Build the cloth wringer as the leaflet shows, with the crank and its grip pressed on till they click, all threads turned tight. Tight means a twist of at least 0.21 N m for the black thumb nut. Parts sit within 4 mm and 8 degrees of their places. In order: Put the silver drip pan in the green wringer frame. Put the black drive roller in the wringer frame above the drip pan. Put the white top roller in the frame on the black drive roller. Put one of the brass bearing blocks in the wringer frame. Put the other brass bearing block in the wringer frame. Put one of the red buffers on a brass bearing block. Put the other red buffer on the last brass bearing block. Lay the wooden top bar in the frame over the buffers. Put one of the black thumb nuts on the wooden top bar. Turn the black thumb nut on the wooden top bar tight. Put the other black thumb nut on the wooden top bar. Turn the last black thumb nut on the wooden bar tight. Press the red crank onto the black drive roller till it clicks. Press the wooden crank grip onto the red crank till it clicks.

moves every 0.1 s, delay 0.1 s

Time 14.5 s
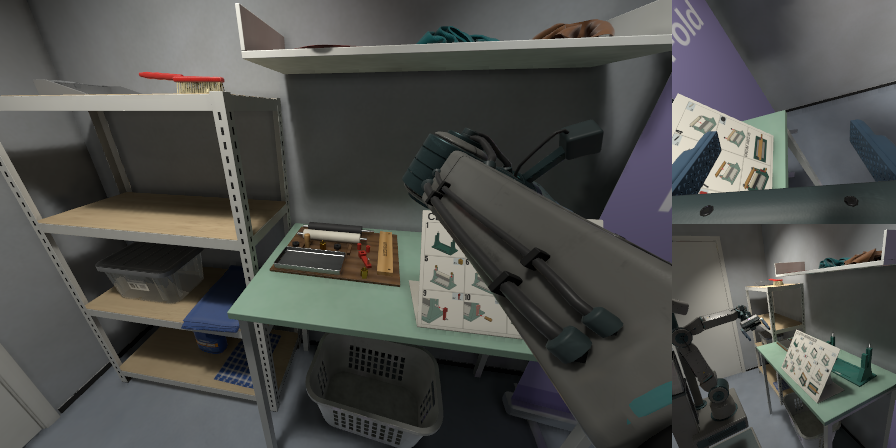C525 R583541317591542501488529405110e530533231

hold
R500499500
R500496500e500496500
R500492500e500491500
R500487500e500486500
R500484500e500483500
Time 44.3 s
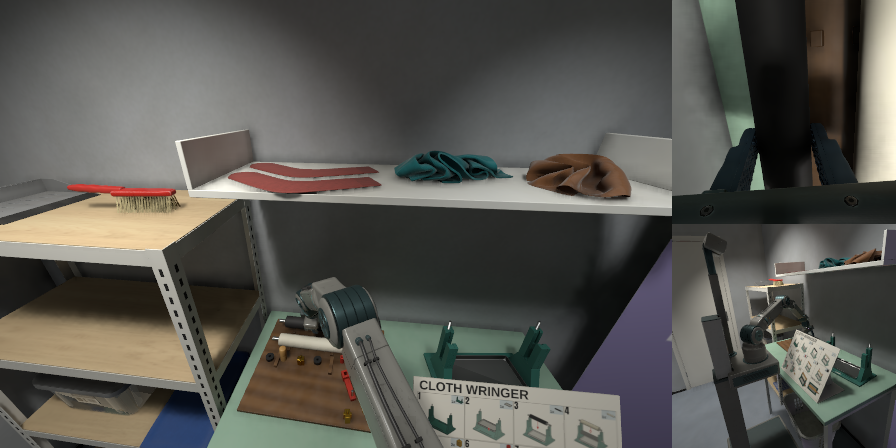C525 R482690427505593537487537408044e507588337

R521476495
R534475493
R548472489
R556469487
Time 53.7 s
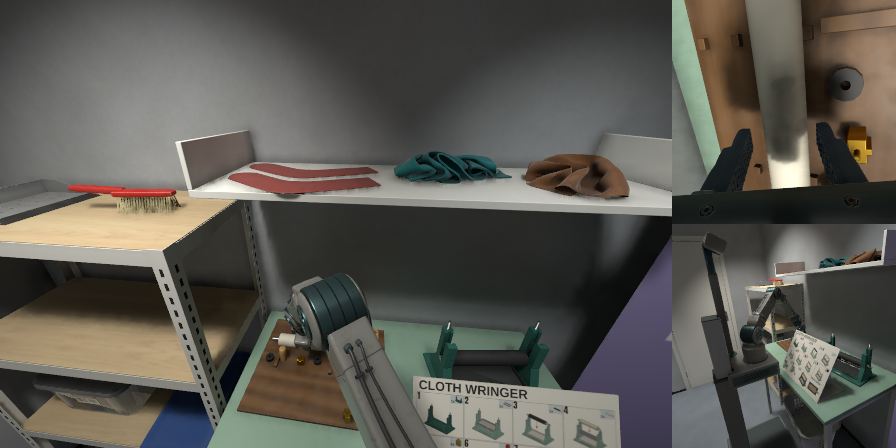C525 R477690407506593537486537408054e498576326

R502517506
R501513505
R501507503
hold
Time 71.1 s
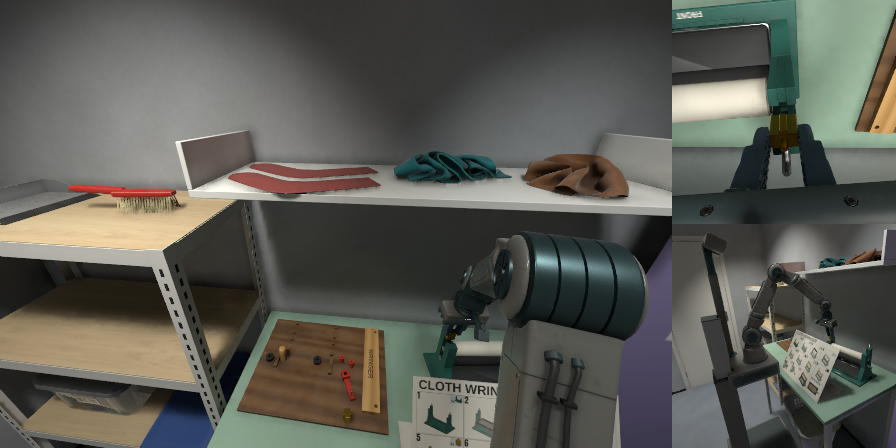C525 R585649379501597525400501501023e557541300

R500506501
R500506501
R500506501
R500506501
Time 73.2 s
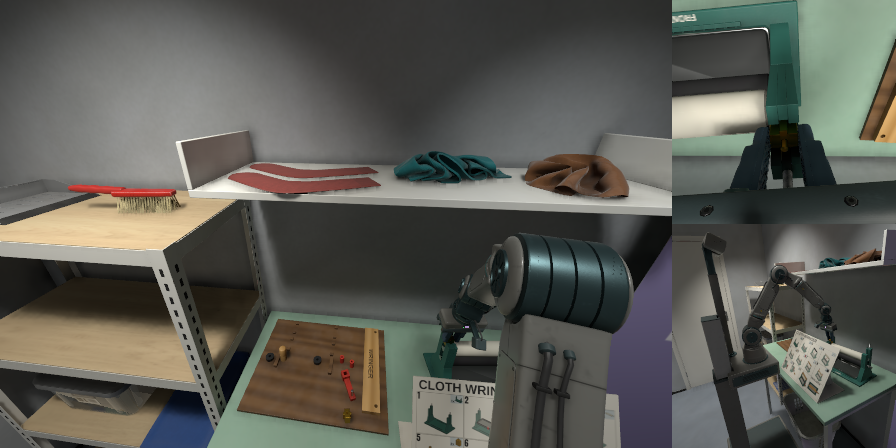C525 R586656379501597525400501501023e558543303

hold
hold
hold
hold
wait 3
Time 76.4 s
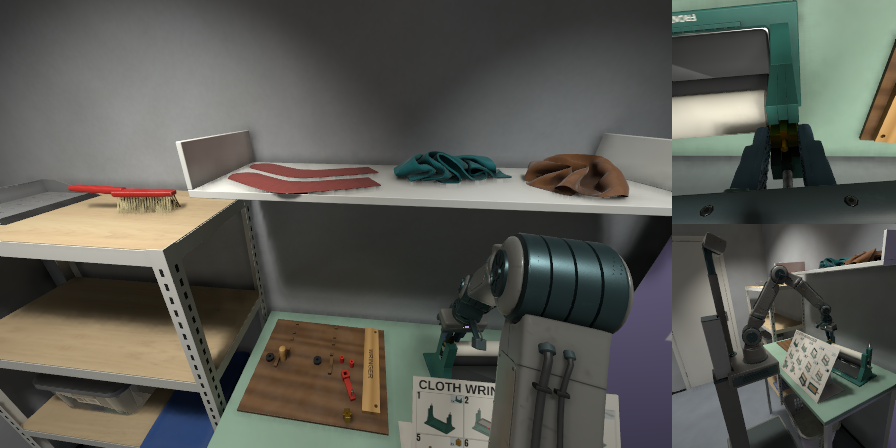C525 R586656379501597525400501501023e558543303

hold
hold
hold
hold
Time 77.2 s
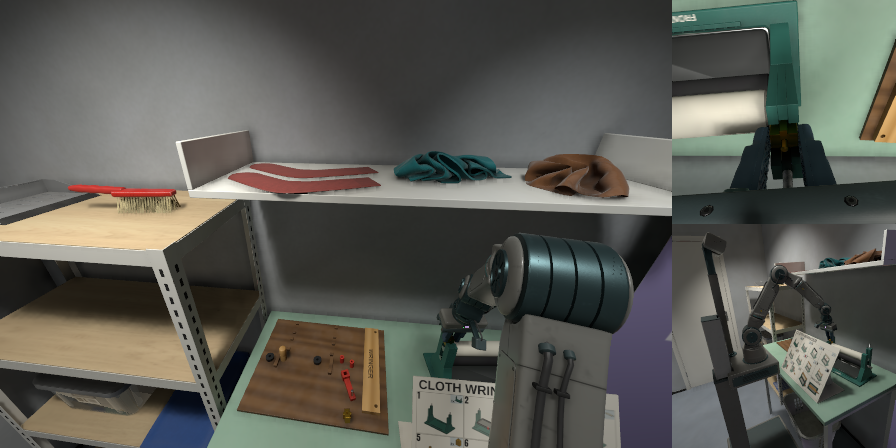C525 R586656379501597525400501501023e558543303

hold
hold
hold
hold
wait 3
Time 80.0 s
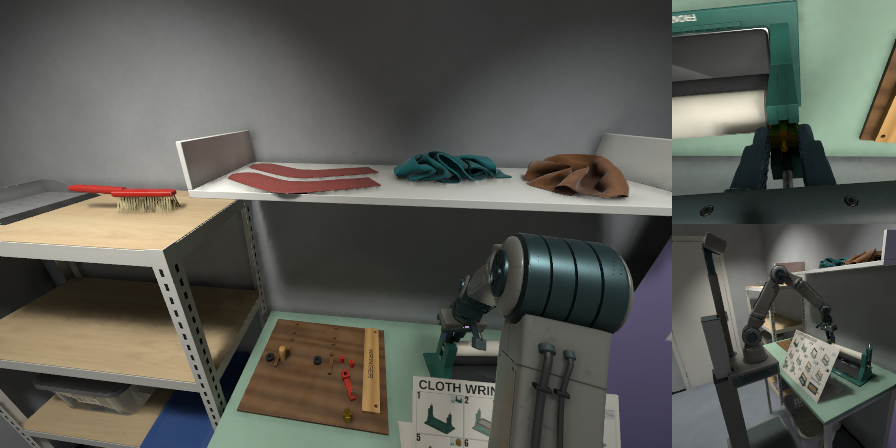C525 R586656379501597525400501501023e558543303

hold
hold
hold
hold
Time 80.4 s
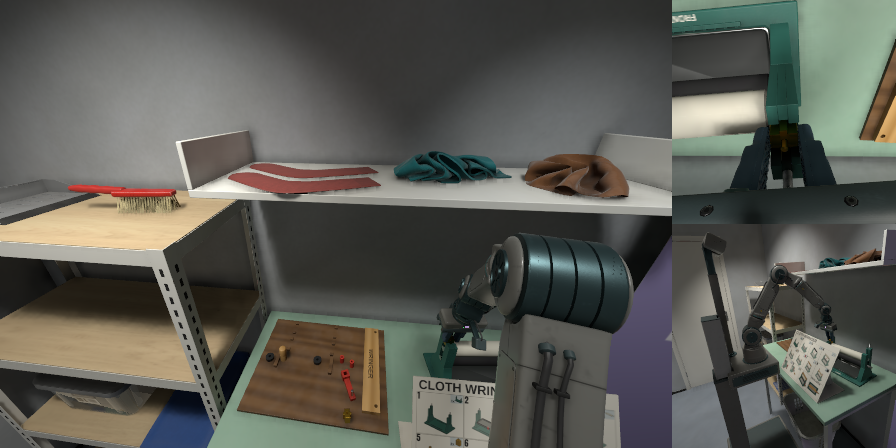C525 R586656379501597525400501501023e558543303

hold
hold
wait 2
R500500501500500500511
hold
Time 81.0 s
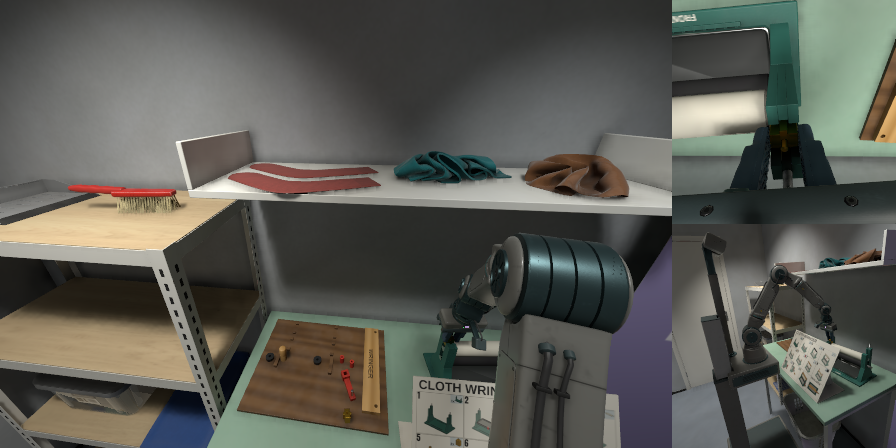C525 R586656379501597525400501501031e558543303

hold
hold
R499498499
R499491496
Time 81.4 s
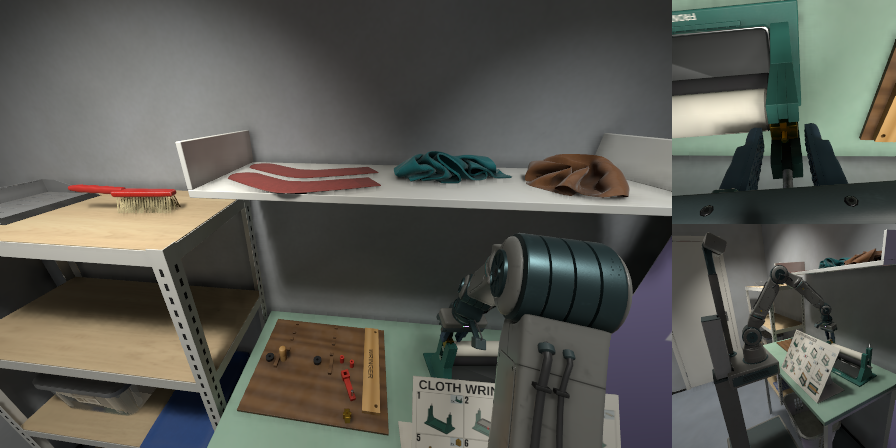C525 R586656379501597525400501501034e558543303

R499484493
R497483492
R492488491500502500500
R480493488501506499500
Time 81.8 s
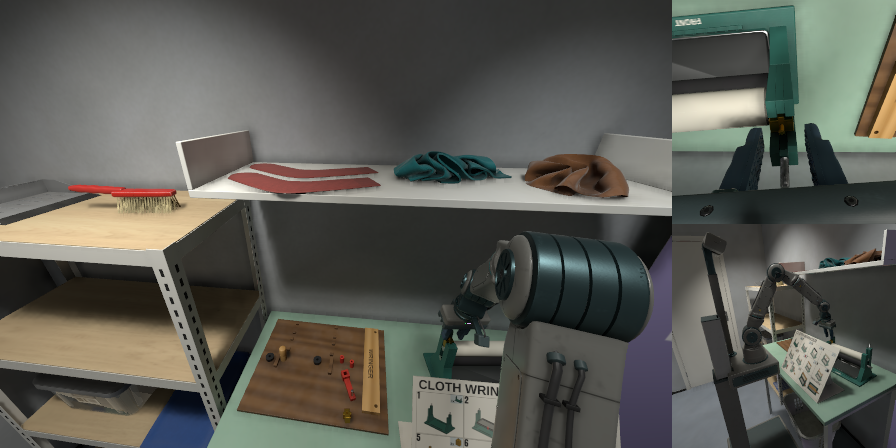C525 R584650376501597526400501502034e556540298

R467495483501511499500
R453495478502517500500
R445496475504523502500
R439496475505528506500
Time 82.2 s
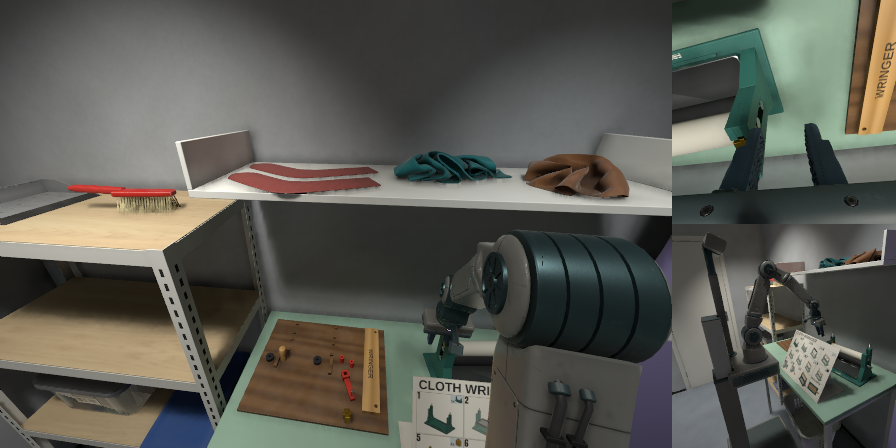C525 R566648368507596528403500526034e544535288

R436496477505531510500
R435498482504533512500
R435502488502534512500
R439513492499535510500
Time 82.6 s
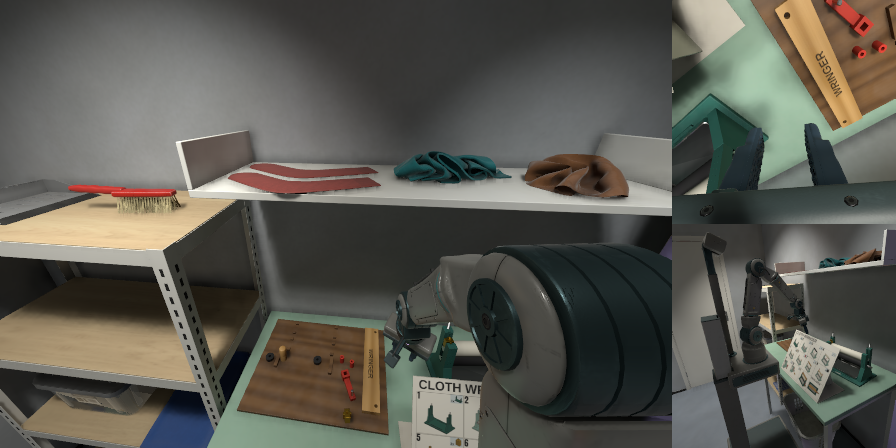C525 R538647360506595531427483566034e535532279

R444524495497534506500
R451532493495534499500
R456537487493534492500e435524527
R460540484493531486500
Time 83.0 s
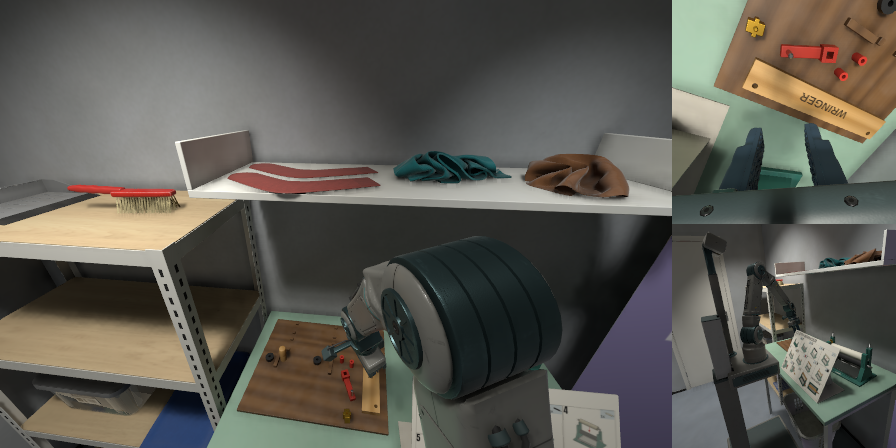C525 R517660356519597518468489594034e515538289

R464540483494526483500
R473534485496519486500
R481526489498512491500
R492520494499506496500
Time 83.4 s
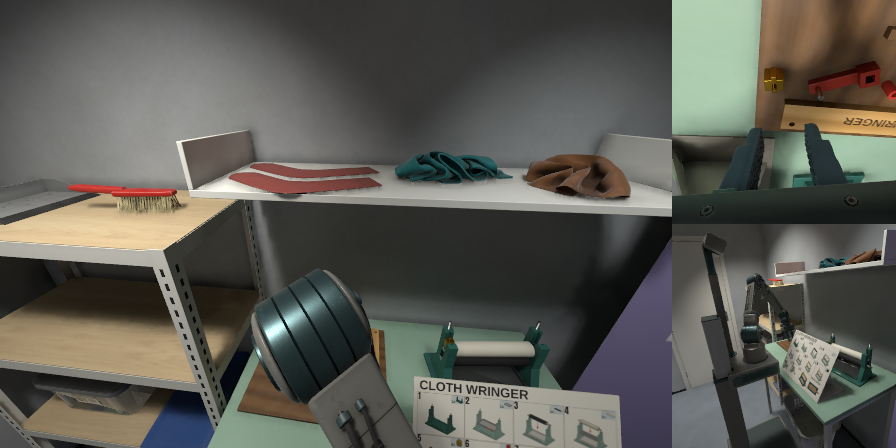C525 R505675350541591502496499600034e491553295

R499518498
R502512500500500500500
hold
hold
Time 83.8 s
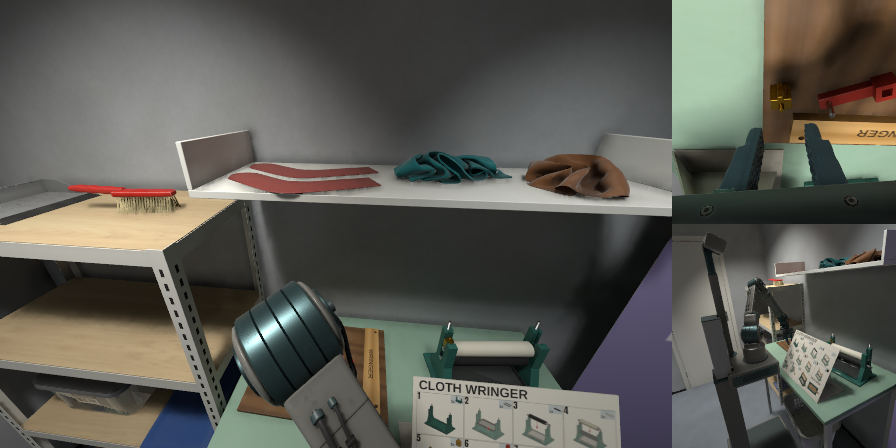C525 R505680350542591501498500600034e487557297

hold
R502509500
R505519499
R506526499
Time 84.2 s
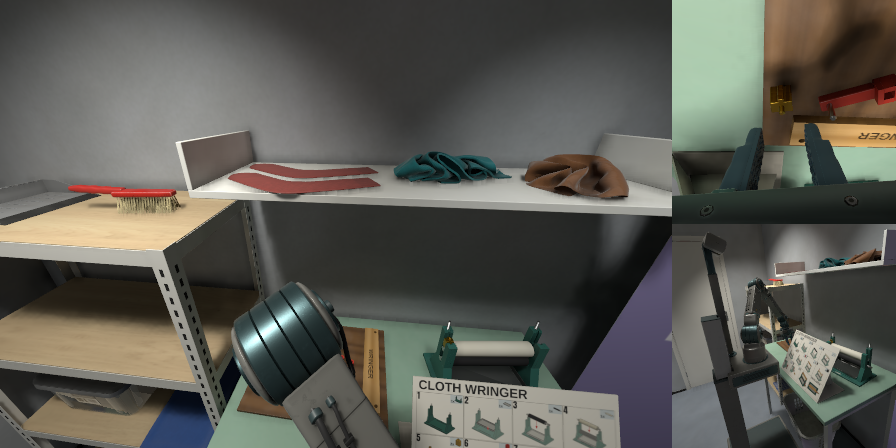C525 R505683350542591501497500600034e486559299

R506527499
R506523499
R505517500
R503510500
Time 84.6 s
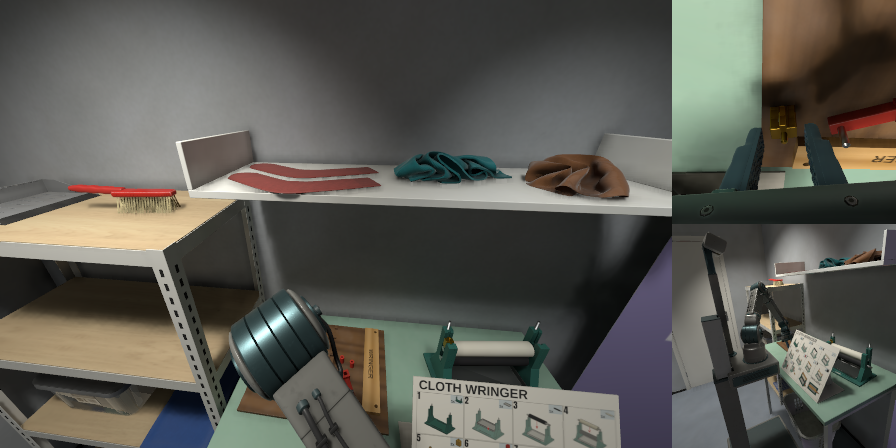C525 R508693350542591501497500600034e483566304

hold
hold
R500499500500500501466
hold
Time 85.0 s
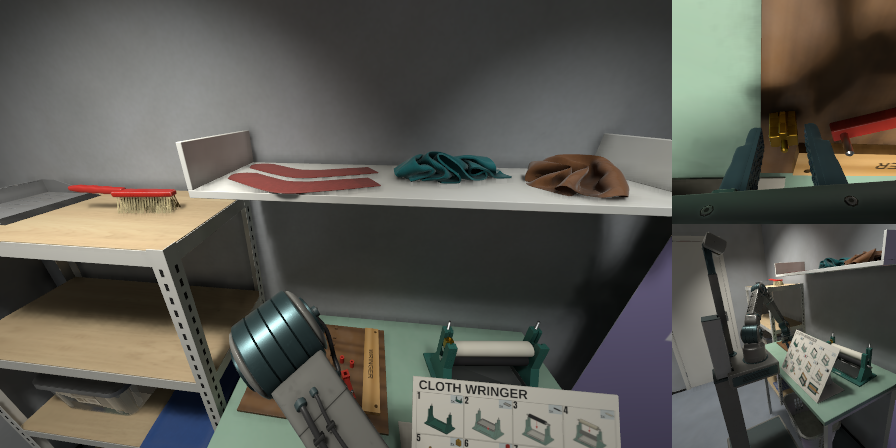C525 R508694350542591501497500600030e483566304

hold
hold
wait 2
R500491500
R501483500
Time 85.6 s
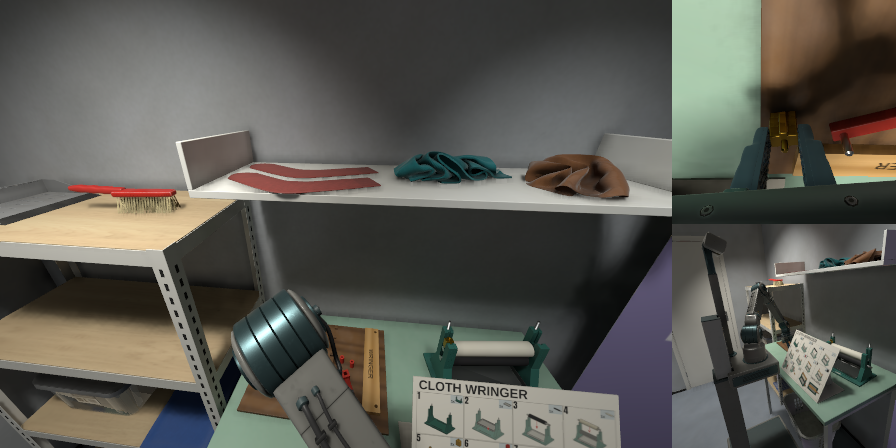C525 R508694350542591501497500600023e484565304

R503481502
R507482505501500501500
R516478512503499504500
R525472517505497508500
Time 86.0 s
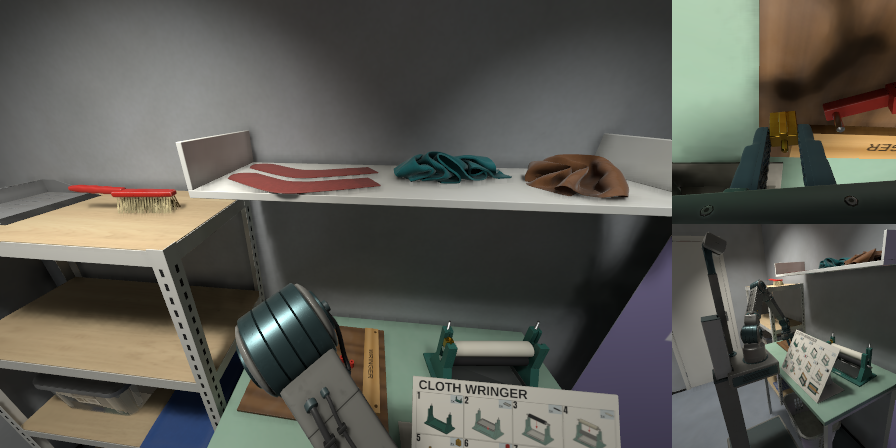C525 R510686351540592503497499600023e489558301

R533466522507494511500
R538462526509491513500
R540460527510486513500
R541459525510483512500
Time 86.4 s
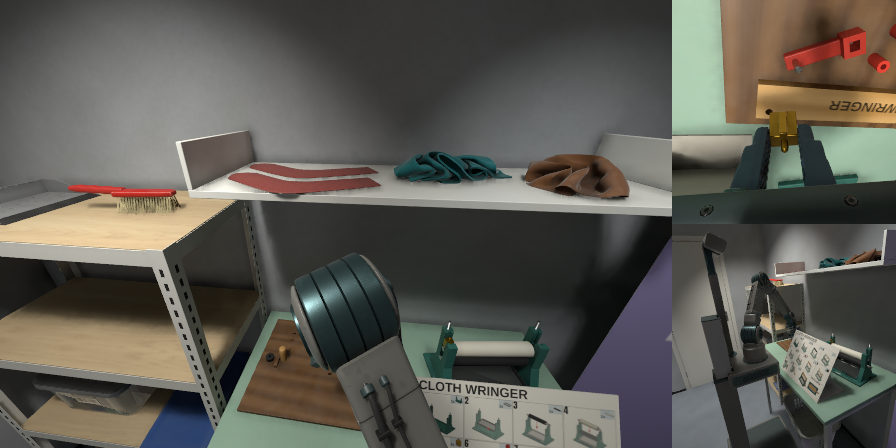C525 R524671361523596517488486598023e513544298

R542459522509482509500
R543460518508481505500e554482478
R549465511506480500500e542487478
R555471504504479496500e535491480
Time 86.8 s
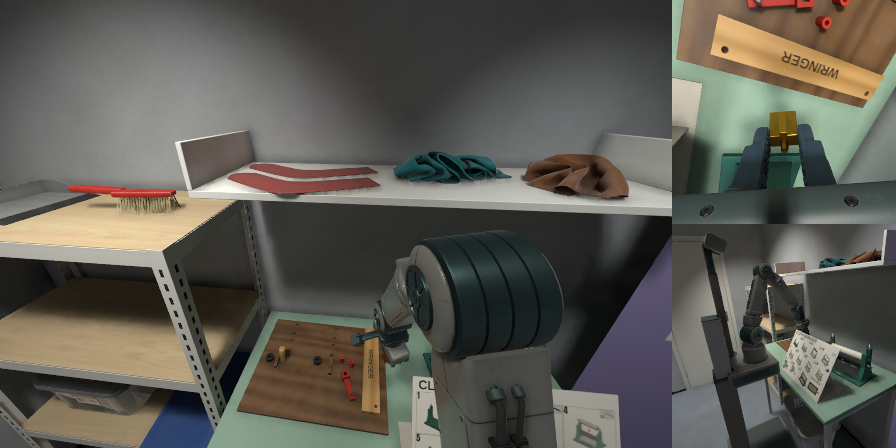C525 R542654369506594533464471589023e536535289

R561480500502479492500
R564487499499480488500
R565491500497480486500
R566493501497480486500
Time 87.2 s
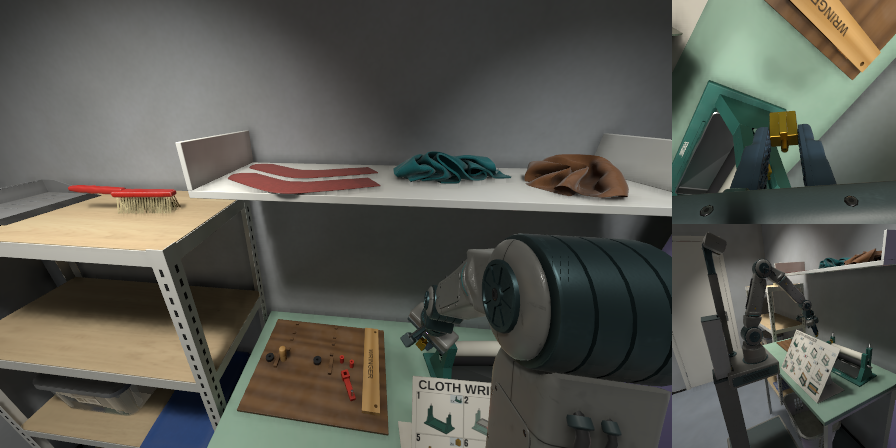C525 R568646369509593536436477573023e547534286

R567494502496480486500
R566494502496480487500
R564494504496480489500
R565495504496480491500
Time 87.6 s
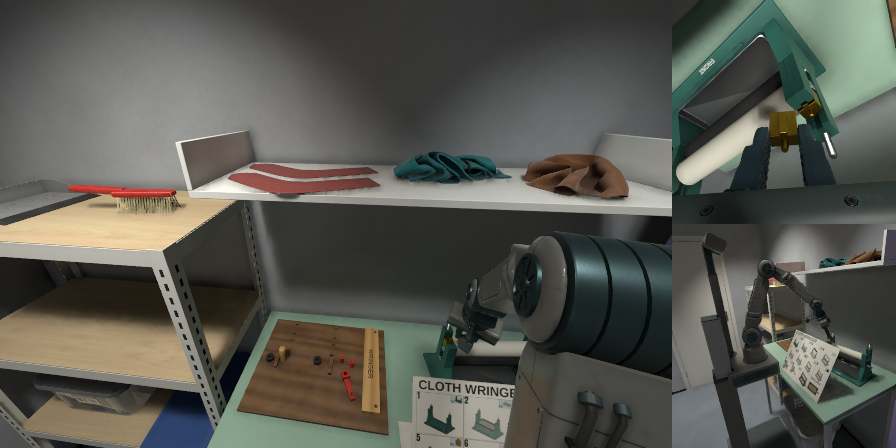C525 R596644370516592535414496551023e557536289

R564496505498480494500
R563496505500481497500
R563495506501481499500
R562495506503482501500
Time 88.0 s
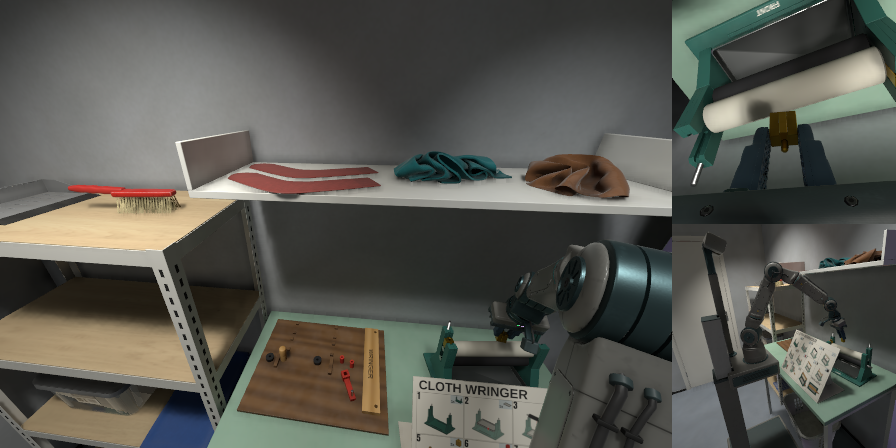C525 R623642372513592536403504525023e575543291

R558497506504485502500
R552497506504488502500
R539498506503492501500
R527500505502495501500
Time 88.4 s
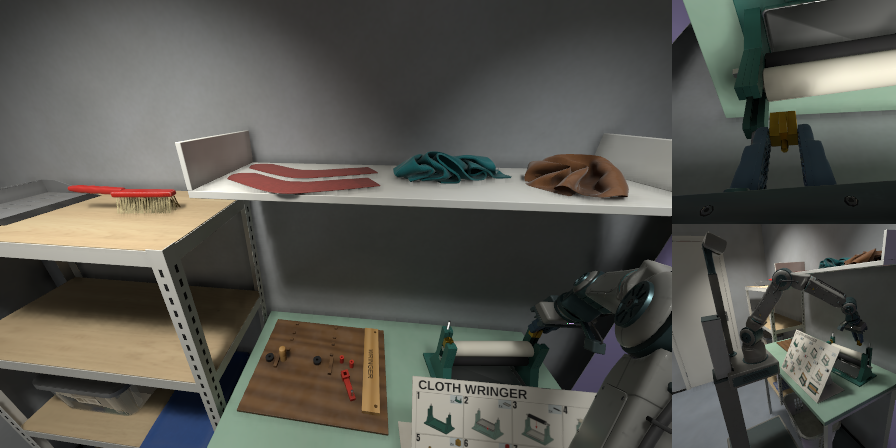C525 R647640375502591541400500504023e593553292

R514505505
R505509506
R500507505
R499502502
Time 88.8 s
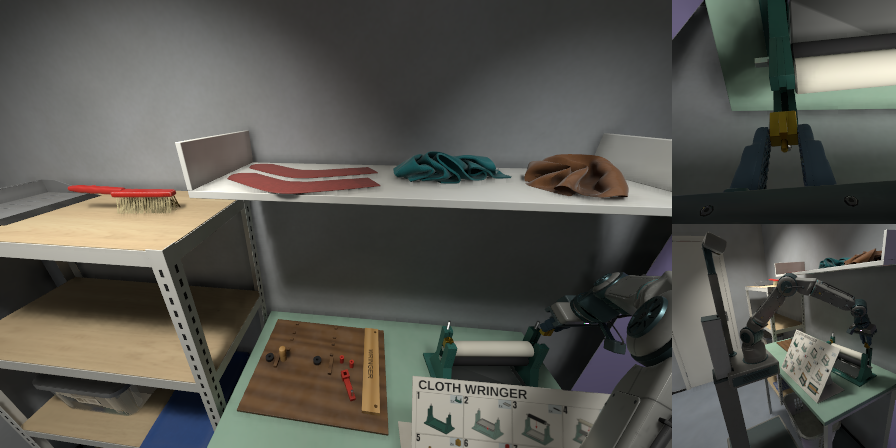C525 R652643377500591543400500501023e597557293

hold
hold
hold
R500501501
R499502503499500499500
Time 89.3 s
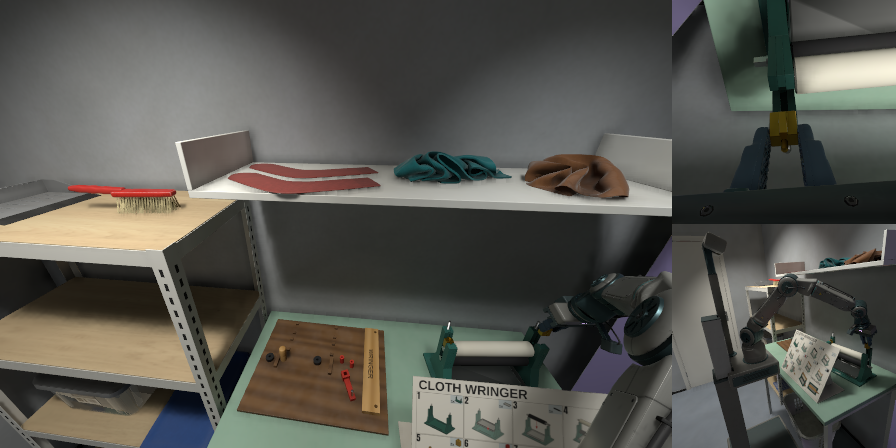C525 R652643378500590543400500501023e597557294

R499503505
R499504505
R500505502
R500505500
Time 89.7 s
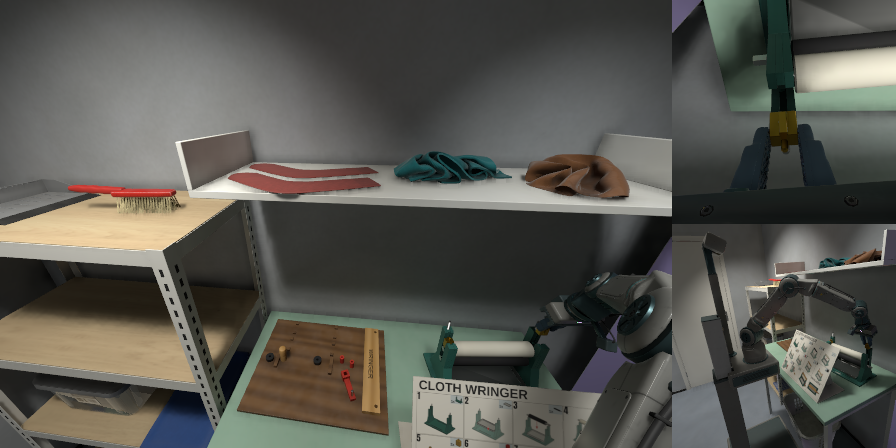C525 R652645379501591542400501501023e597558295

R500505499
R500506500
R500506500
R500506500
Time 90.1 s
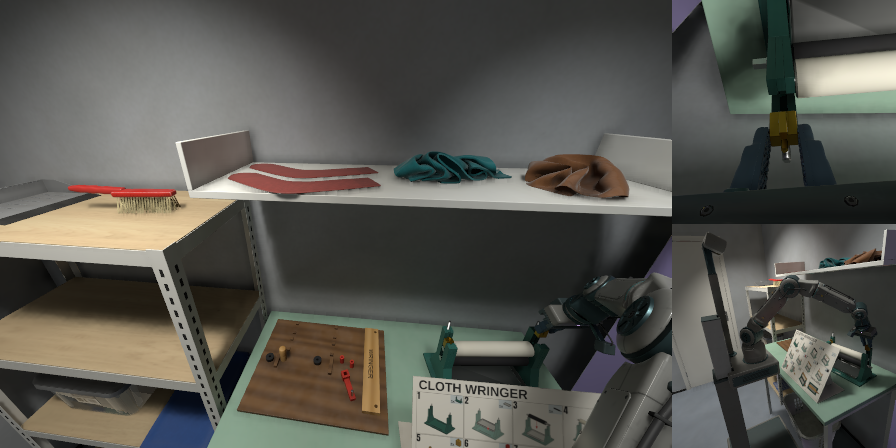C525 R652647379501591542400501501023e598559296

R500505500
R500505500
R500505500
R500505500
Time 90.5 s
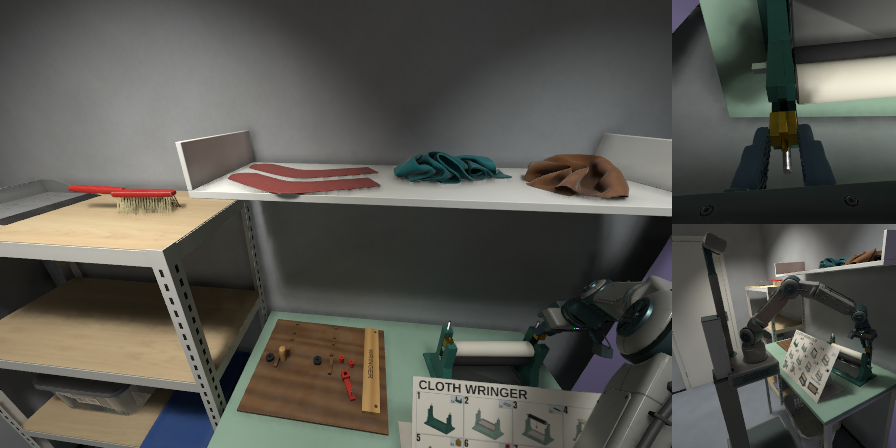C525 R652649379501591542400501501023e598560296

R500506500
R500506500
R500506500
R500506500
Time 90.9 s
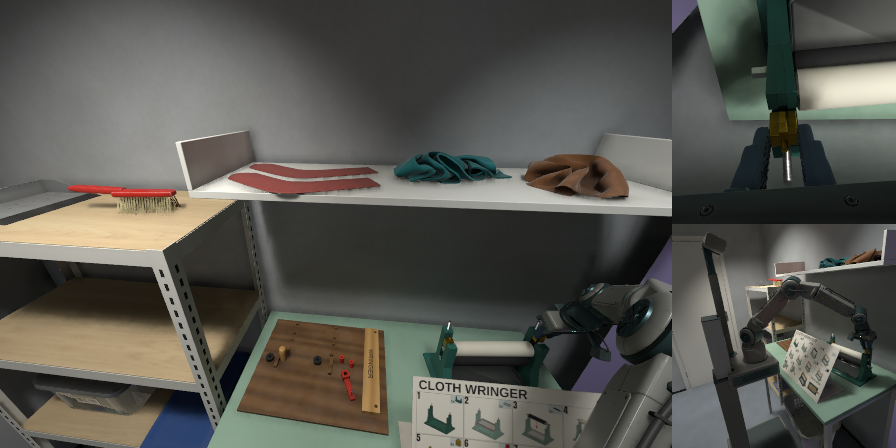C525 R652652379501591542400501501023e599561296

R500506501
R500505501
R500505501
R500506501500500500500
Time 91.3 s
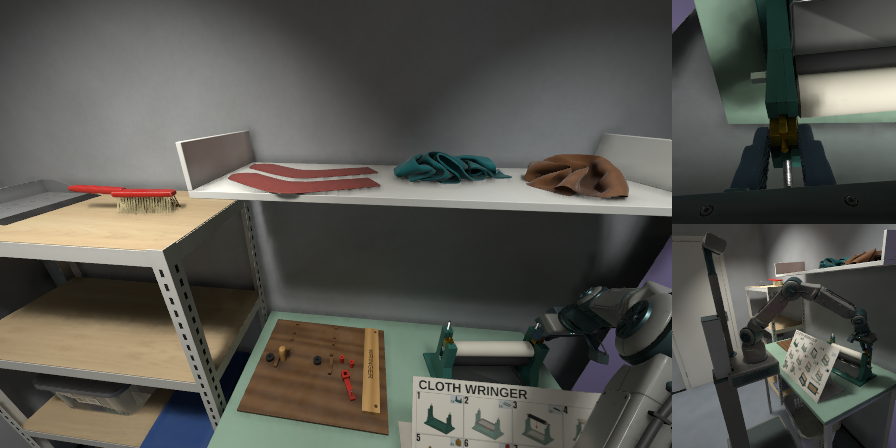C525 R652654379501591542400501501023e600562297

R500504500
hold
R500500500
hold
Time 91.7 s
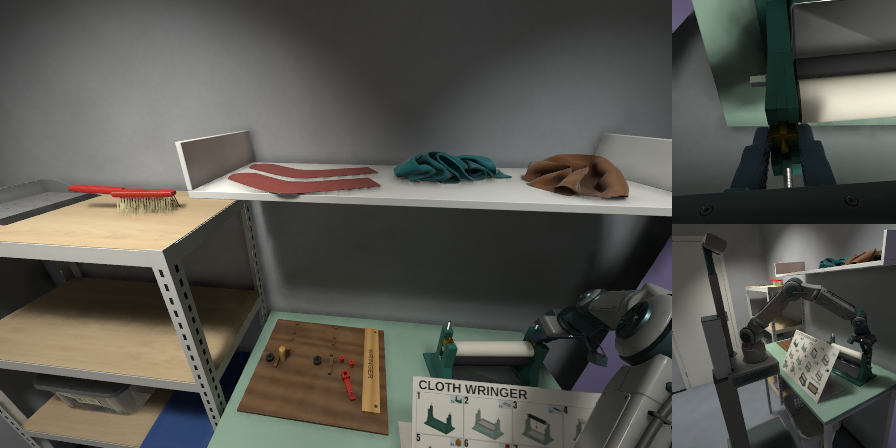C525 R652656379501591542400501501023e600562297

hold
hold
hold
hold
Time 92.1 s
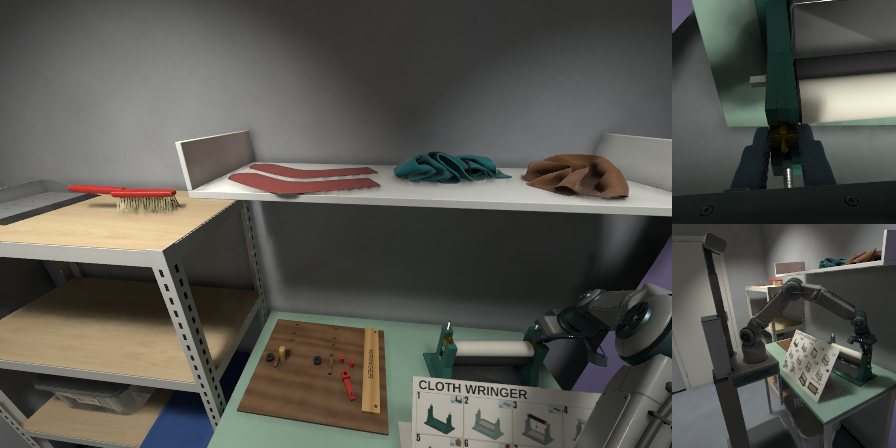C525 R652656379501591542400501501023e600562297

hold
hold
hold
hold
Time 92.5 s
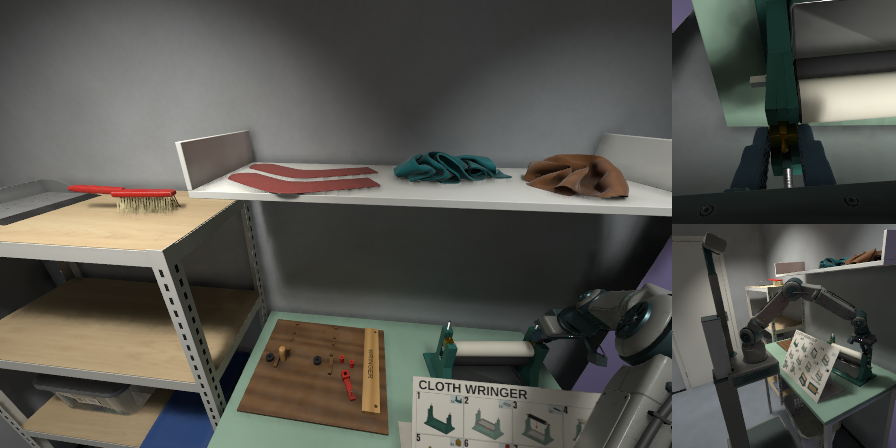C525 R652656379501591542400501501023e600562297

hold
hold
hold
hold
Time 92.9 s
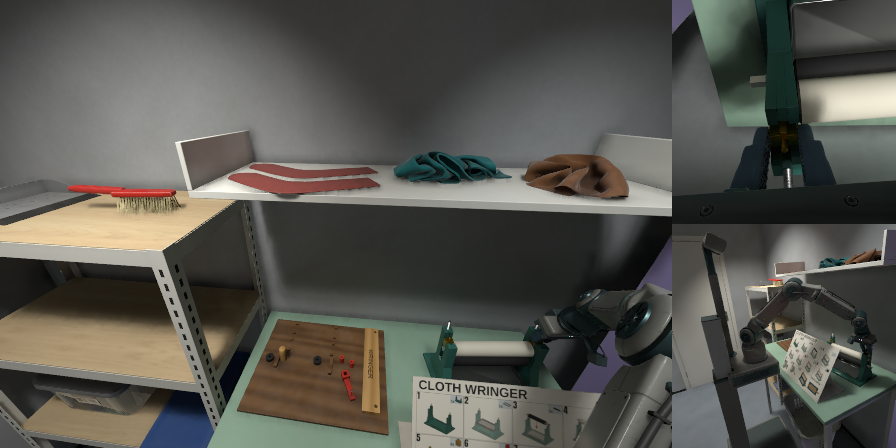C525 R652656379501591542400501501023e600562297

hold
hold
hold
hold
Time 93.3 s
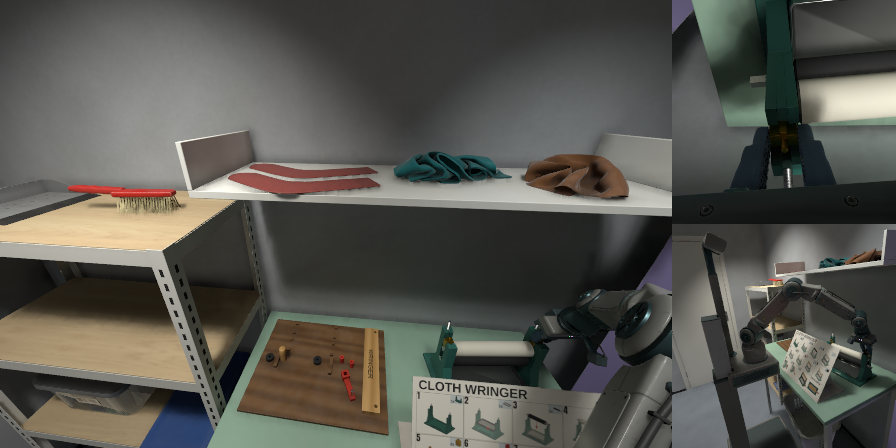C525 R652656379501591542400501501023e600562297

hold
hold
hold
hold
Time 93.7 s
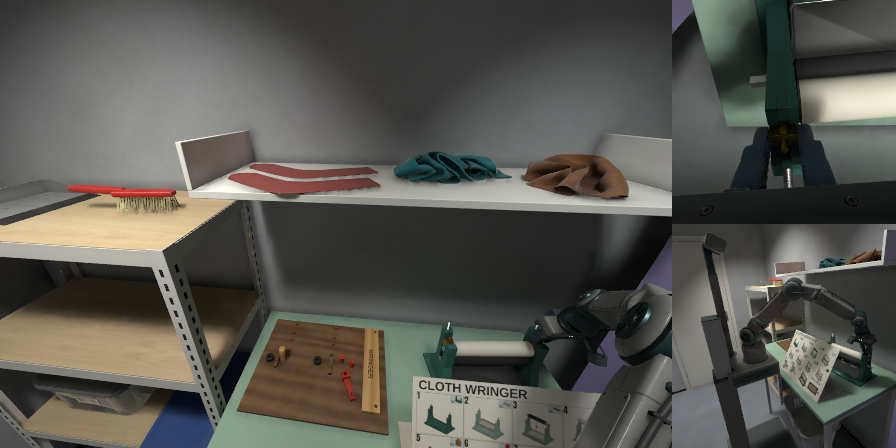C525 R652656379501591542400501501023e600562297

hold
hold
hold
hold
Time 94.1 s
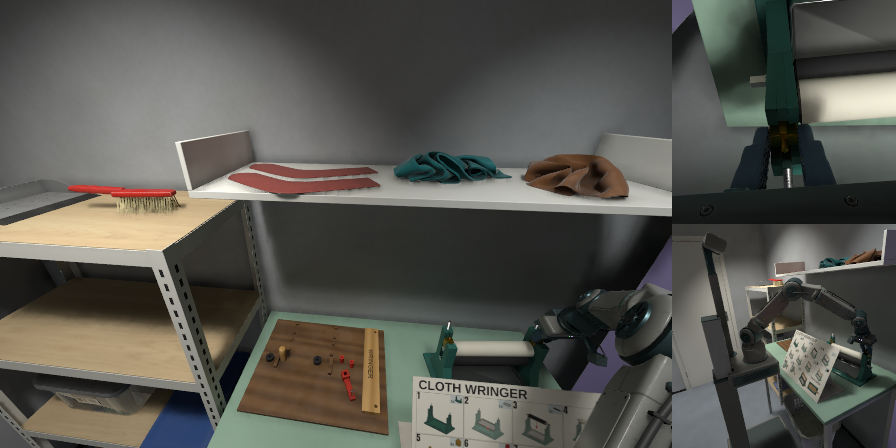C525 R652656379501591542400501501023e600562297

hold
hold
hold
hold
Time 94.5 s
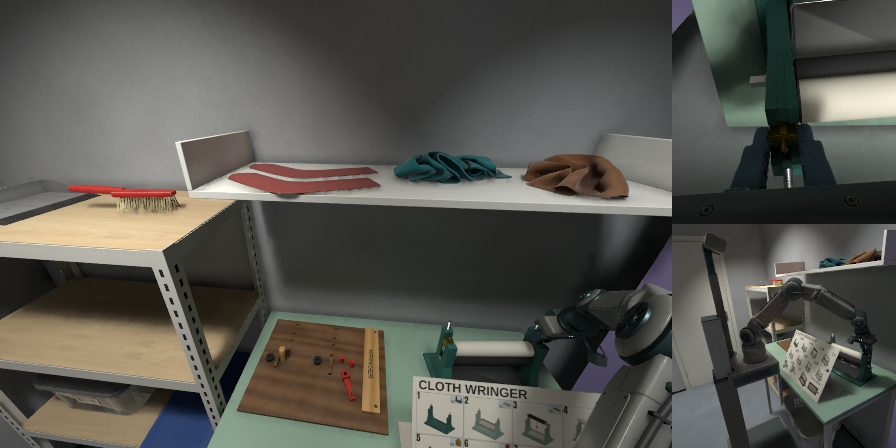C525 R652656379501591542400501501023e600562297

hold
hold
hold
hold
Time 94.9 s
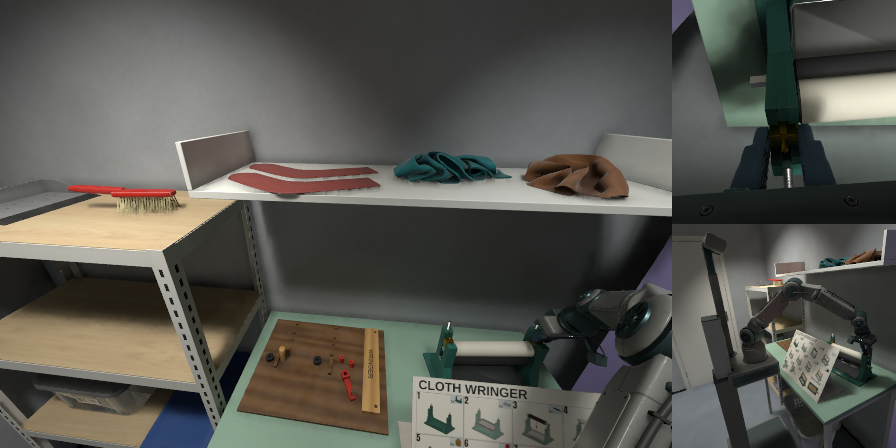C525 R652656379501591542400501501023e600562297

hold
hold
hold
hold
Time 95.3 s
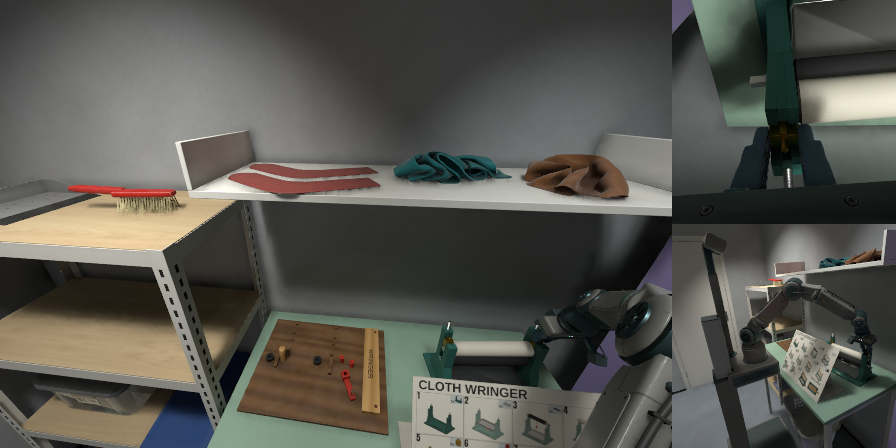C525 R652656379501591542400501501023e600562297

hold
hold
hold
hold
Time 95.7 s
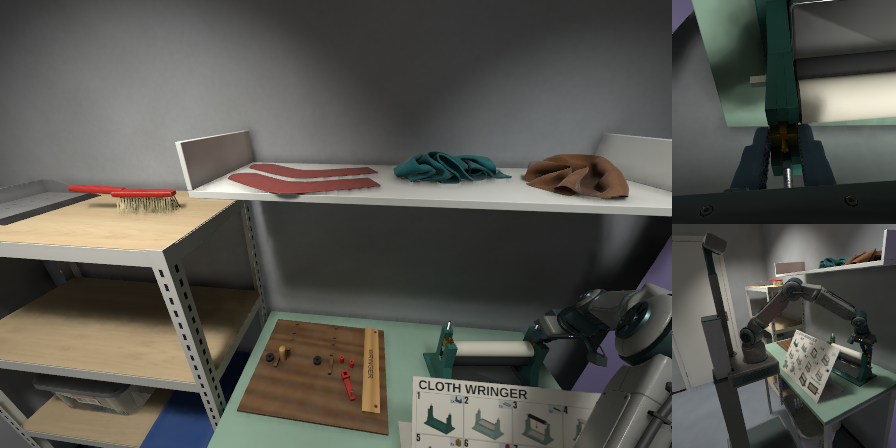C525 R652656379501591542400501501023e600562297

hold
hold
hold
hold
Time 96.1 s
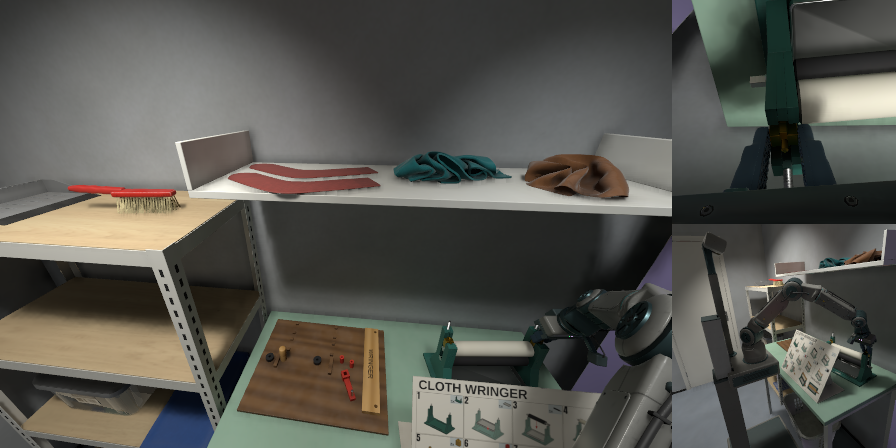C525 R652656379501591542400501501023e600562297

hold
hold
hold
hold
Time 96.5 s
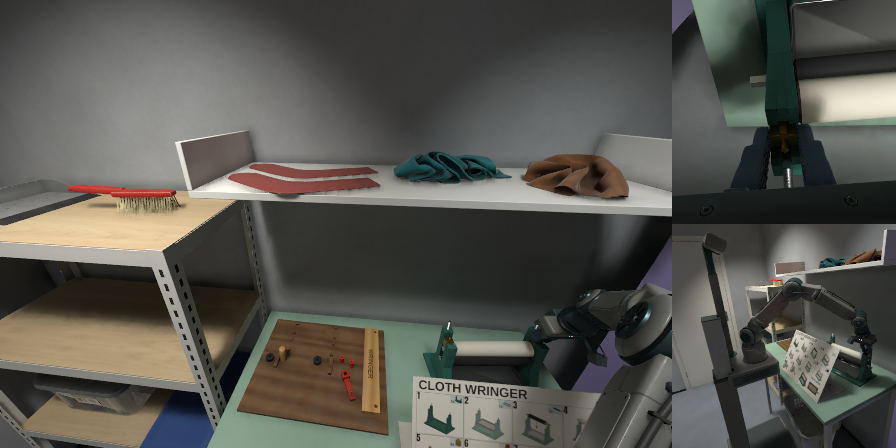C525 R652656379501591542400501501023e600562297

hold
hold
hold
hold
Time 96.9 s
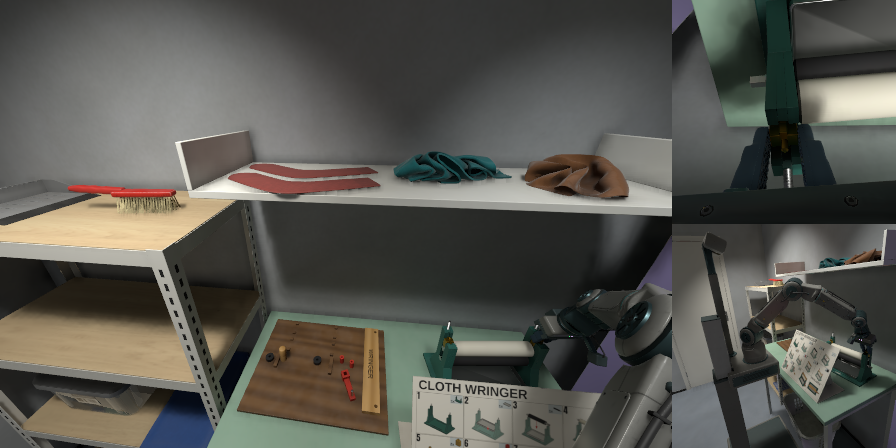C525 R652656379501591542400501501023e600562297

hold
hold
hold
hold
